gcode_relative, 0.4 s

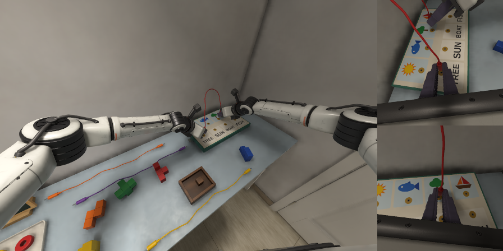R 736 -289 77, 69 14 -71, 18 -98 -2, 11. L 612 -152 80, 46 -55 -70, -77 -64 0, 12. Base. Camera 152 -11 567, 72 -9 -69, -13 -99 0

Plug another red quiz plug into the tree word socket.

T1 G91 G1 X1.5 Y0.3 Z-0.7 A0.0 B0.0 C0.0 S0.4
T2 G91 G1 X0.5 Y-0.7 Z-1.1 A0.0 B0.0 C0.0 S0.4
